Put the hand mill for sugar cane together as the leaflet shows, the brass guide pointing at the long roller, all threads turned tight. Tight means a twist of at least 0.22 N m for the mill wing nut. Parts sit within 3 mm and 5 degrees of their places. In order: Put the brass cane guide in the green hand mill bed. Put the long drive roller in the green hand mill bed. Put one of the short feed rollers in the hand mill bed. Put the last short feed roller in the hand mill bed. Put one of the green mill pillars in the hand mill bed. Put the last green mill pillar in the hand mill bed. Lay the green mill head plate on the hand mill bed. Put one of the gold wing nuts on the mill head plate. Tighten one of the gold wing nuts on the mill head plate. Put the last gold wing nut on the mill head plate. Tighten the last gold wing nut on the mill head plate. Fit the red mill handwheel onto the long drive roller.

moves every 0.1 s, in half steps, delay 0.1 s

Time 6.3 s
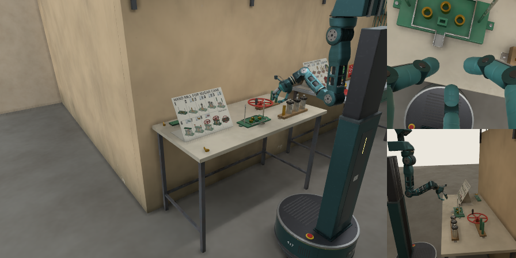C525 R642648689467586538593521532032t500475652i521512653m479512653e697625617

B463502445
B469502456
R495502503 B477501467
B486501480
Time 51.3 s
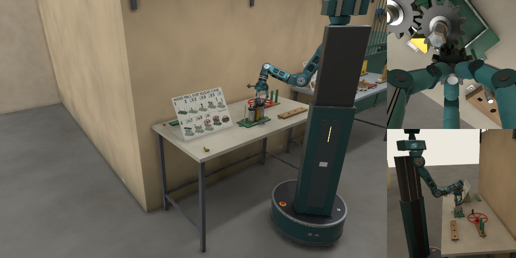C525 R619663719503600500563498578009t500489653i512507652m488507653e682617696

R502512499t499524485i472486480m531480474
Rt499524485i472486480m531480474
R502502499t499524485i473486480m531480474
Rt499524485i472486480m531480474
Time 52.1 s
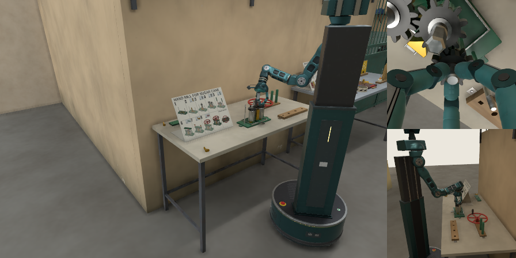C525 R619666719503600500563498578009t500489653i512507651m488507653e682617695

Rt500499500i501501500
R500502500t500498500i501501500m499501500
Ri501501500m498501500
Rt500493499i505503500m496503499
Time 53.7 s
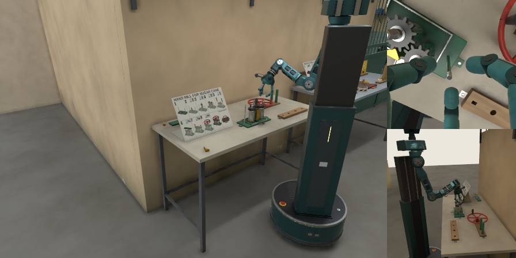C525 R627652734476595517583511555039t500472652i524514652m476514652e697623689

R547508582530542547500
R551508589526546543500
R556508599515550535500
R559508607501552522500
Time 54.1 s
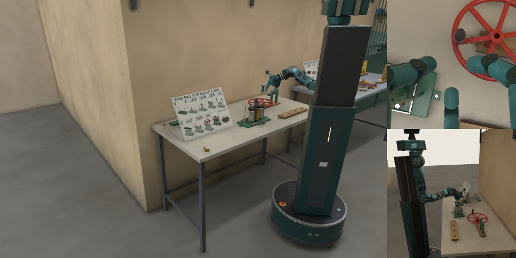C525 R636653752456578545590532531040t500472652i524514652m476514652e711625676

R557508608483552511500
R550504605468550499500
R545502599456546490500
R542502593449544487500
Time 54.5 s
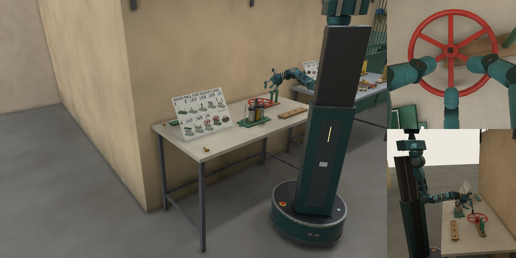C525 R648654775468579551591542493040t500472652i524514652m476514652e708625684

R543502591448544488500
R543504588449546487500
R543512586448546485500
R536528574457542487500
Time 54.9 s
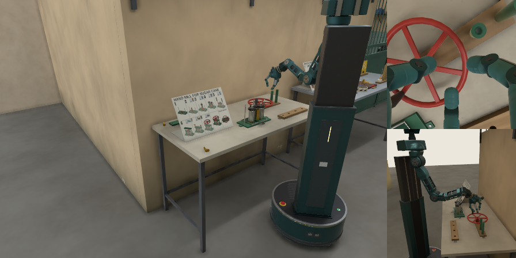C525 R658655794489596524584522451040t500472652i524514652m476514652e700617710

R524552553469536489500
R514566529483524493500
R505564509
R502546499
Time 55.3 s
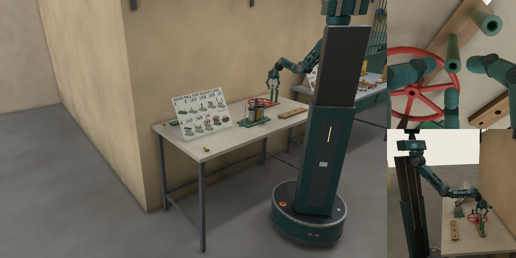C525 R664665806500600500569500427040t500472652i524514652m476514652e695603730

R501522497
hold
R499502498500500500500
hold
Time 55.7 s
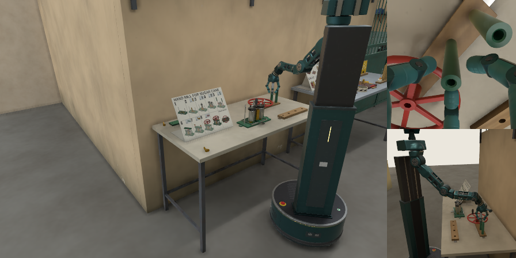C525 R664671806500600500568500427040t500472652i524514652m476514652e695603731

hold
Rt500505500i496498500m504497500
Rt500510500i491495500m509495500
Rt500511500i490494500m510494500
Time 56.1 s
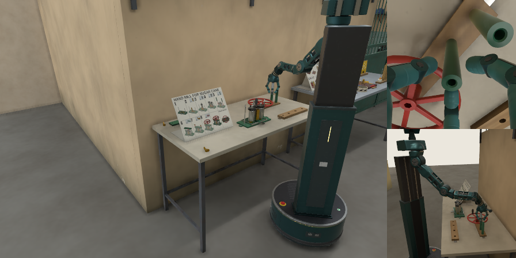C525 R664671806500600500568500427035t500475652i523513652m478513652e695603730

Rt500501499i498499499m503498499
Rt500509496i489493494m512493494
Rt500517492i479488488m521488487
Rt500523489i473484483m527485482
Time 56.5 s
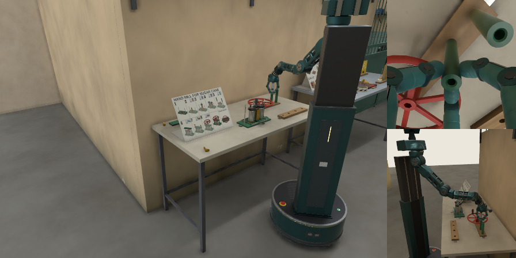C525 R664671806500600500568500427017t500483651i515508650m486508651e695603730

Ri474485482
R500494500
R500484500
R500476500i473485481
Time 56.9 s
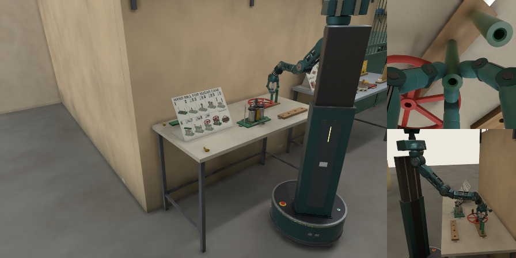C525 R664670806500600500568500427014t500485651i514508651m488507650e695603730

R500470500
R500468500
R500466500
R500474500
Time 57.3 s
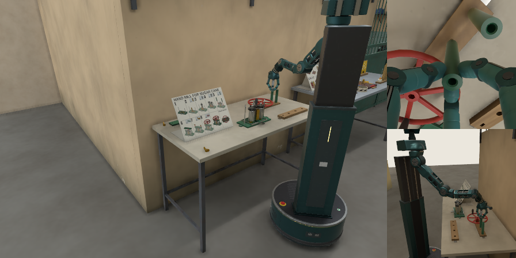C525 R664664806500600500568500427014t500485651i514508651m488507650e695603730

R500488500
hold
Rm524487483
hold
R496482493500496500500
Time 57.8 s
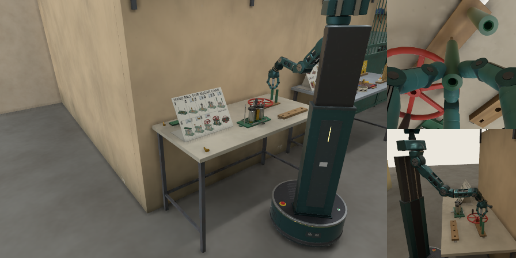C525 R664662806500600500568500427014t500485651i514508651m487507650e695603730

R486450478500490500500m525487483
R468438458500484500500m525487484
R450446434500478500500m525487484
R439460417500472500500m525487483
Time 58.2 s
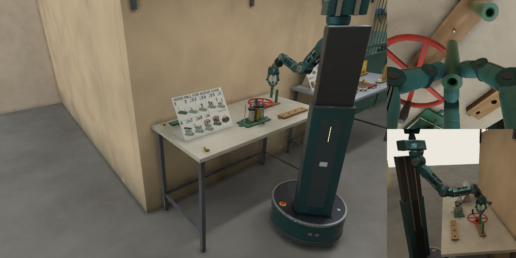C525 R661654802500600501573500432014t500485651i514508651m487507651e694605727

R433468411498472501500m525488483
R432472409498472501500m525488483
R432474409498472501500m525488483
R435474410498472501500m525488483
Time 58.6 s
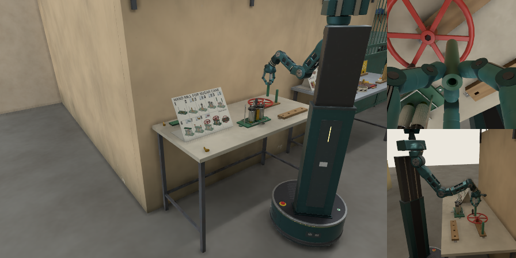C525 R647646783499600501585501448014t500485651i514508651m487507651e690611718

R433472411500472500500m525488483
R433472411500472500500m525488483
R433474411498472501500m525488483
R436474412498472501500i473485481m525488483
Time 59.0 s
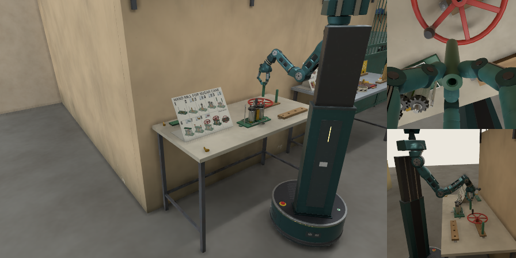C525 R633640764499600502594501467014t500485651i514508651m487507651e685613710

R434474413500472500500i473485481m525488483
R433474411500474500500i473485481m525488483
R433472411498474501500i473485481m525488483
R435472410498472501500i473485481m525488483
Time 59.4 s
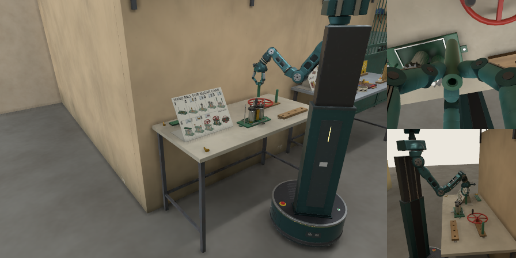C525 R619635744499600502599501487014t500485651i514508651m487507651e678613704

R436472412500472500500i473485481m525489483
R434472413500472500500i473485481m525489483
R434474413500472500500i473485481m525489483
R434476413499472503500i473485481m525489483
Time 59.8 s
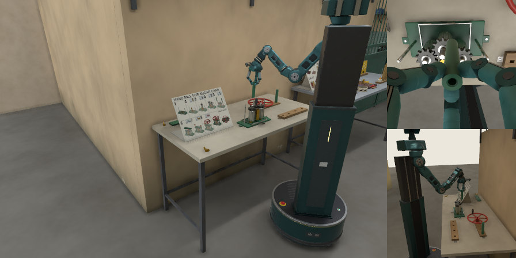C525 R605629725499600502600501508014t500485651i514508651m487507651e669610699

R435478410499474503500i473485481m525489483
R442498420500476500500i473485481m525489483
R455528438500480500500i473485481m525489483
R474538464500486500500i473485481m525489483
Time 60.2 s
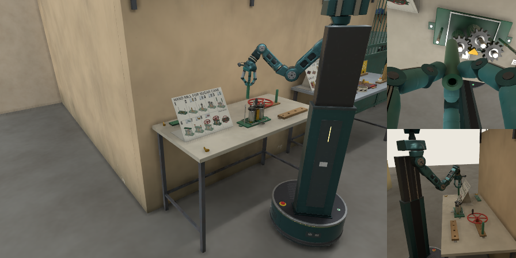C525 R591626706498600502596501528014t500485651i514508651m487507651e660606692

R491522487i473485481m525489484
R499504498499500503500i473485481m525489484
Rm526489483
Rm526490483
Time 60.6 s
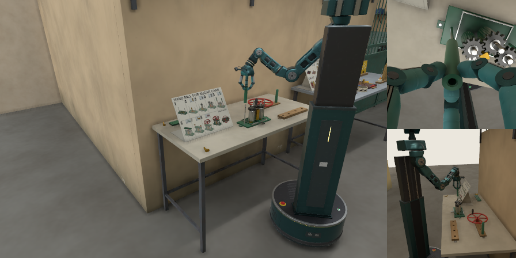C525 R587631701498600502594501533014t500485651i514508651m487507651e660606690

Rm526490483
R500502500m526490483
R499506503499500498500m526490483
R499512503496498497500m526490483
